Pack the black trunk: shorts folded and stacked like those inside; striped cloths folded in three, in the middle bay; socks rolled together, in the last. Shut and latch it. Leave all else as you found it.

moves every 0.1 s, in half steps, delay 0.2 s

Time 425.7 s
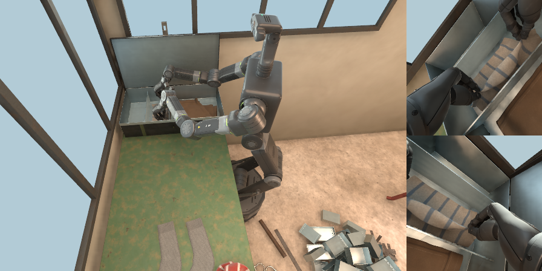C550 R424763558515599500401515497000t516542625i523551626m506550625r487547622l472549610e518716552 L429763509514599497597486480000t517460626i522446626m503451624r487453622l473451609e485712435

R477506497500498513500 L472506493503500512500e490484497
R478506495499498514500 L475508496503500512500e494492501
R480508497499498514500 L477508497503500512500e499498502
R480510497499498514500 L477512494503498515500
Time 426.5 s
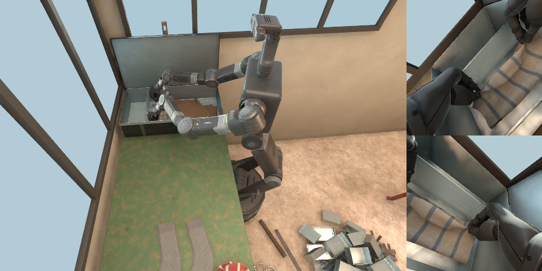C550 R412767557497600500400497492000t516542625i523551626m506550625r487547622l472549610e515714549 L417767507497600501598503482000t517460626i522446627m503451624r487453622l473451609e483708434

R491510498501500508500 L491510498503500510500e499494504
R497502498501500506500 L497504498
R501500496
hold
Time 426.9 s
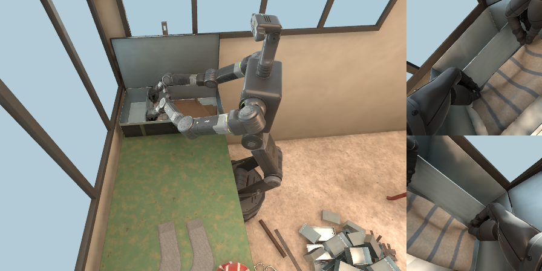C550 R409771557489599499401489491000t516542625i523551626m506550625r487547622l472549610e513713547 L413771507489599502598511483000t517460626i522446627m503450624r487453622l473451609e482707435

hold
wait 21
Rt504535481i496479490m499491495r500502500l500501500 Lt503463480i497522490m501506497r500498500l499498500
Rt501515492i498494496m498502498r499510501l499507501 Lt500482491i498507496m501496499r500492500l498491501
Rt499491498i499512500m498514500r500515500l499517500 Lt498507498i499490500m501485501r500482500l499484501
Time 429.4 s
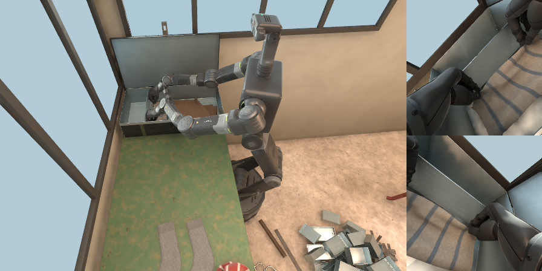C550 R408771556488599499401488491000t516542625i523551626m506550625r487547622l472549610e513714546 L413771507488599502598512483000t517460626i522446627m503450624r487453622l473451609e482707435

Rt499482500i499516501m498518501r500516500l500520500 Lt498516499i500489499r500481500l500483500
Rt499480501i498517499m499513500r501509499l501513499 Lt498519500i500486499m500487501r499485501l501490499
Rt500488501i499509499m499514501r500508500l501507499 Lt499512500i500492499m500486501r500489500l501494499
Rt500497500i500502499m499512500r500505500l501502499 L492496497500500500500t500503500m500488501r501491500l501496499
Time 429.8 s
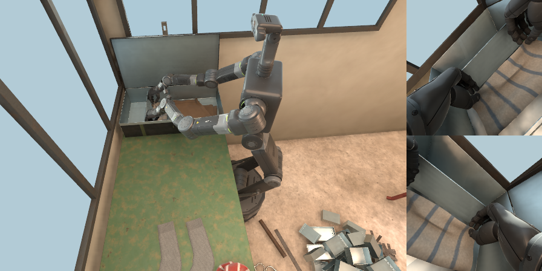C550 R409772556488599499401488491010t515535623i522561626m505560624r487561622l471565610e513714546 L414771507488599502598512483010t516465624i521439626m504440624r487440621l471436610e483708435

Rm499511501 Lm500490501r501493500
L494494495m499492501r500495500
Rm500506501 Lm499495501
Lr500499500
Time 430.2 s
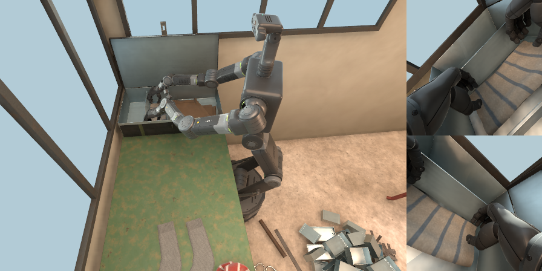C550 R409772557488599499401488491031t515524624i521569625m504570624r487569622l473571609e513714546 L414772508488599502598513483031t515476624i521431625m505429625r488429621l473429609e483708435

Rm500504501 Lm499498500
Rm500503501 Lr500501500
Rm501502500 Lm500499500
R498484496m501501500 L496488492m500499500r500502500
R500470500501498498500m501501500 L499474492500498497500m500500501
R503452500501500498500 L503454490500500497500r500502500
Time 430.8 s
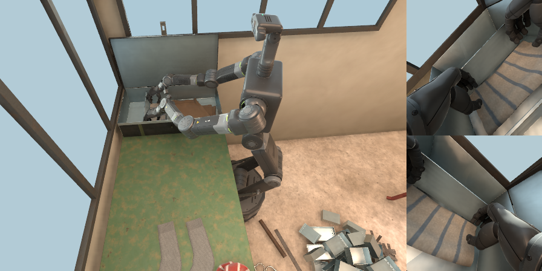C550 R409772557488599499401488491031t515524624i521569625m503572626r487569622l473571609e513714546 L413771508488599502598513483031t515476624i521431625m504428625r488428621l473429609e483707435

R506432502500504497500m500501500 L507436491m499500500
R509422502500506497500 L510426490500502497500m500501499
R512420502501506498500m500498500 L512422492500504497500m500502499
R513422500500506500500m500497500 L513422490e478468473
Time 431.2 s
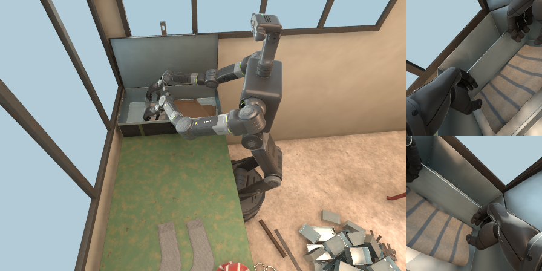C550 R409764557489599499401489492031t515524624i521569625m504572625r487569622l473571609e515715549 L414764506489599502598511483031t515476624i521431625m504429626r488430621l473429609e480705431

R515424497500508500500 L515426491500504500500
R518424494500508500500 L516426492500506500500m500501500
R520428491500508500500 L519428492500506500500
R524430489500508500500 L520428488500506500500
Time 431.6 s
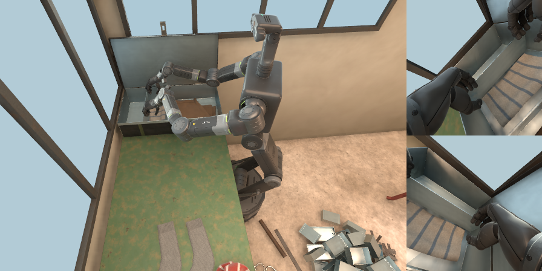C550 R411748557489599500401489497030t515524624i521569625m504569625r487569622l473571609e517715552 L416748505489599502597511480030t515476624i521431625m504430625r488430621l473429609e476700425

R528428487500508500500 L524428486500506500500
R532430485501508498500 L527432483500506500500
R535430482501508498500 L529432482500508500500e488470473
R535440482498506499500 L529440482
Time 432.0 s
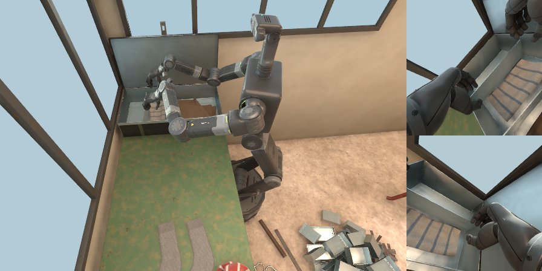C550 R416734556489599500401489503030t515524624i521569625m504569625r487569622l473571609e518716554 L420734503489599503596511476030t515476624i521431625m504431625r488430621l473429609e473695420

R530452485498504499500 L525452484500504497500
R519470489 L517472491500504497500
R509484495500502500500 L507486495
hold
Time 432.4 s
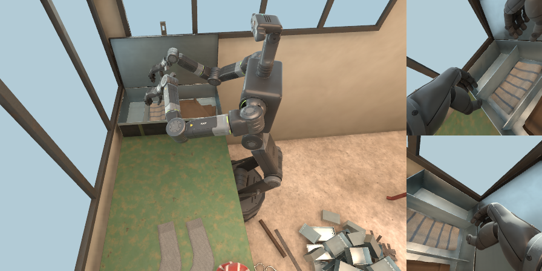C550 R422722552490599501401489507030t515524624i521569625m504569625r487569622l473571609e519715555 L426722500490599503595511472030t515476624i521431625m504431625r488430621l473429609e472690415

hold
hold
hold
hold
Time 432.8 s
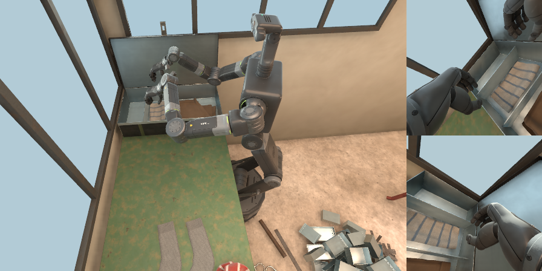C550 R423721552490599501401490508030t515524624i521569625m504569625r487569622l473571609e519715555 L426721500490599503595510471030t515476624i521431625m504431625r488430621l473429609e471690414

hold
L503496500
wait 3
B500500502
B500500508
B499500518
B498500529
B498500539
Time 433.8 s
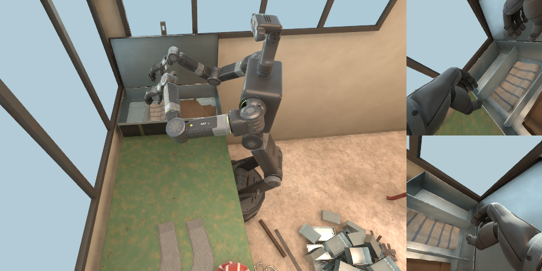C550 R423721551490599501401490508030t515524624i521569625m504569625r487569622l473571609e518715555 L426721499490599503595510472030t515476624i521431625m504431625r488430621l473429609e472690414

B497500548
B497500556
B496500564
B497500570
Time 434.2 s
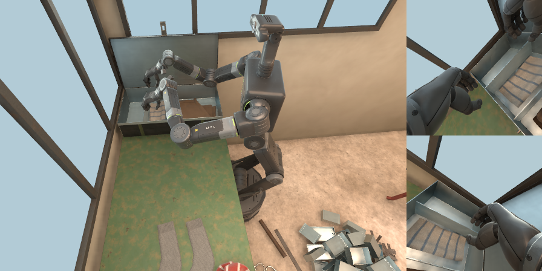C550 R415721536490599499401490497030t515524624i521569625m504569625r487569622l473571609e510715550 L424721484490599502598510482030t515476624i521431625m504431625r488430621l473429609e478690404

B496500575
B496500580
B495500582
B495500585
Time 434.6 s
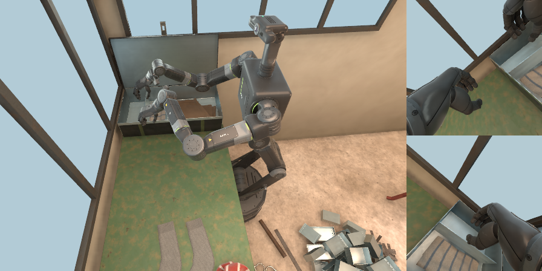C550 R406721504490599497403490478030t515524624i521569625m504569625r487569622l473571609e496715537 L425721455490599500599510502030t515476624i521431625m504431625r488430621l473429609e494690388

B495500586
B496500584
B496500582
B496500579
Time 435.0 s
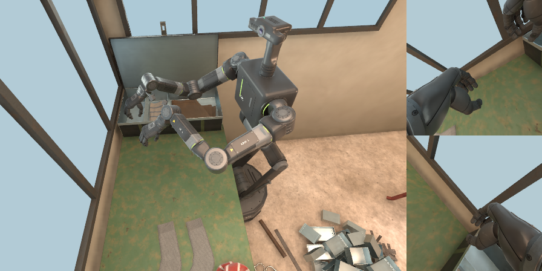C550 R403721464491599495411490455030t515524624i521569625m504569625r487569622l473571609e483715517 L433721421490599498596510525030t515476624i521431625m504431625r488430621l473429609e516690372

B496500575
B496500571
R503496500 B496500563
B497500557
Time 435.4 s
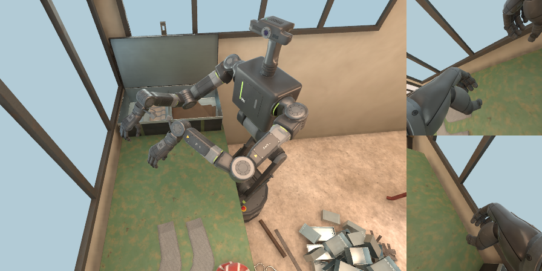C550 R409721427492599493424490436030t515524624i521569625m504569625r487569622l473571609e475715497 L448721392491599495588510547030t515476624i521431625m504431625r488430621l473429609e540690363

B498500548
B498500538
B498500529
B499500520
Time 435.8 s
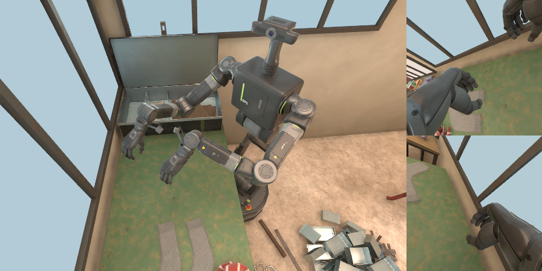C550 R419721401493599492436490424030t515524624i521569625m504569625r487569622l473571609e472715481 L463720373492599494579510561030t515476624i521431625m504431625r488430621l473429609e559690360

B500500509
hold
hold
R512498502t500495500i500505500m500505500r500505500l500505500 L514498488500498500500t500506500i500495500m500494500r500494500l500494500 B500500500
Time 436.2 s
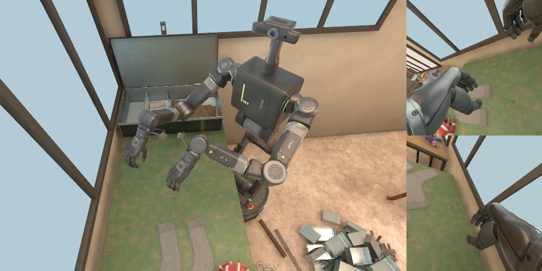C550 R424721392494599492440490420030t515524624i521569625m504569625r487569622l473571609e472715475 L470721367492599493575510565030t515476624i521431625m504431625r488430621l473429609e566690360

R523498500499498502500t500490500i500511500m500511500r500511500l500511500 L530500472500496500500t500511500i500489500m500489500r500489500l500491500
R537498499t500485500i500515500m500515500r500513500l500515500 L547502453500492500500t500515500i500485500m500485500r500486500l500487501
R544498496498496503500t500486500i500514500m500514500r500514500l501511500 L557506441500490500500r500489500
R548502497496496502500 L561508433501490498500
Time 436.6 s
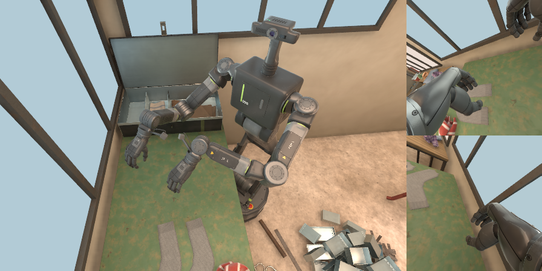C550 R425721392494599491441489420040t515520624i521574625m504574625r487575622l472577609e472716475 L472721364492599493574510566041t515481624i521425625m504425625r488424621l473423609e568690358

R548502497496496502500 L559510432501490498500l500497499e560502473
R548504497499496502500 L558512434501490498500e560502476
R549502496498496503500t500499500 L557514435500490500500e557502479
R549504496496496502500 L555516434500490500500e555502482
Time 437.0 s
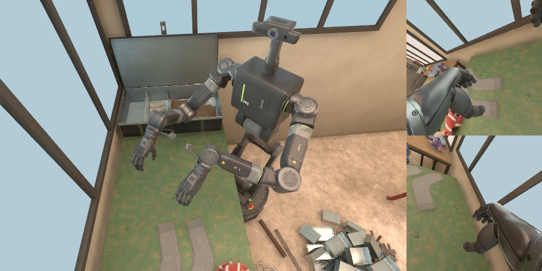C550 R434721391492599489443486419067t515506624i521588625m504588625r487588622l473588609e475720477 L483723351493600493569510571062t515492624i521415625m504415625r488414621l473414610e580691353

R551504494496496502500 L552514434500490500500
R551506494497496500500 L552516434501490498500
R551504494497496500500 L549518435501492498500
R551506494494496501500 L549522432502494497500
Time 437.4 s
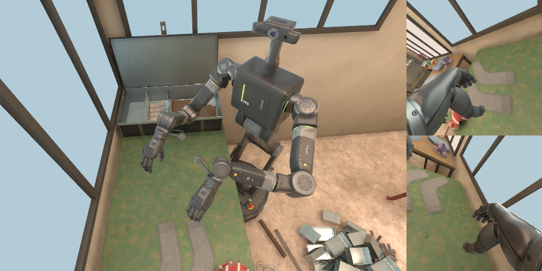C550 R444723390491599486445483418068t515505624i521588625m504588625r487588622l473588609e479725477 L494726337494600493564509576062t515492624i521415625m504415625r488414621l473412609e591692349

R552506493492496501500 L548522433502498497500
R555508492490498500500e514518514 L546524432504500498500
R555506492490498500500e505510519 L545528434504500498500
R553508491490496500500e509512515 L542530434504500498500
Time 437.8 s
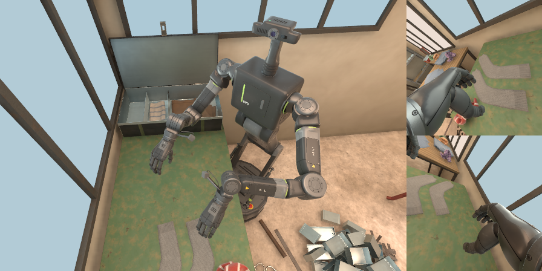C550 R454724388491598482448480417068t515505624i521588625m504588625r487588622l473588609e483729478 L504731323496600495561507579062t515492624i521415625m504415625r488414621l473412609e601693347

R554510490490496500500 L542532434502500497500
R556512488490496500500 L544536432502500497500
R556508488490496500500e515514507 L538534436502500497500
R547508489492496501500e498504512 L532530447502498497500
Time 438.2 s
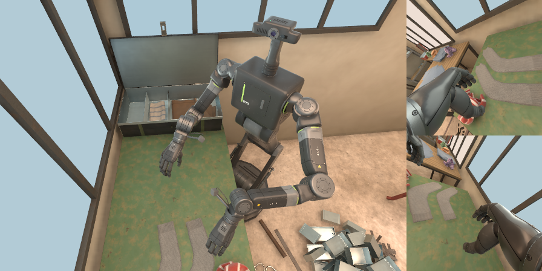C550 R466726385491596475450474418068t515505624i521588625m504588625r487589622l473588609e486732481 L513737309498600498561503579062t515492624i521415625m504415625r488414621l473412609e607693347

R532506495494498501500e497500510 L521522463
R517502498 L512510482501500498500
R506500502498500499500 L504502495
hold
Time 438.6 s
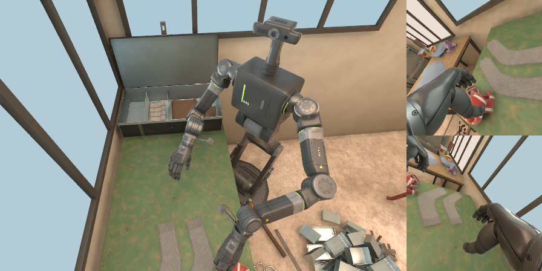C550 R475728382491595470452469418068t515505624i521588625m504588625r487589622l473588609e488734482 L520744298500600500561500579062t515492624i521415625m504415625r488414621l473412609e609694347

hold
hold
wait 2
R499498504 L499496504
hold
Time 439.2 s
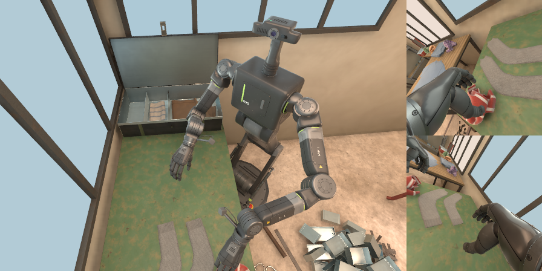C550 R476728382491595469451469418068t515505624i521588625m504588625r487589622l473588609e488734483 L521745297500600500561500579062t515492624i521415625m504415625r488414621l473412609e608694347

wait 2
Re482490506
Re453472514
Re433456520
Re430446521
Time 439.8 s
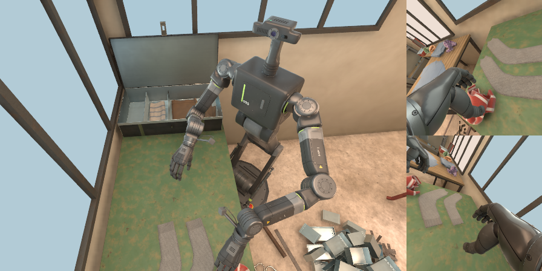C550 R476728382491595469451469418068t515505624i521588625m504588625r487589622l473588609e487733483 L521745297500600500561500579062t515492624i521415625m504415625r488414621l473412609e608694347

Re434440519
Re439438515
Re443436511
Re453440508
